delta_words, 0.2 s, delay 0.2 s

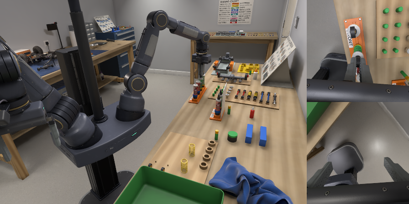R -345 334 427, 1 100 0, -92 1 -40, 110. L 274 448 1242, 0 100 0, 77 0 -63, 7. Base. Camera 589, -3 45 89, 100 7 0

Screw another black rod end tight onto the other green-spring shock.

R right 0 tipaway 0 L down 2 cw 50 close 7 B500500500
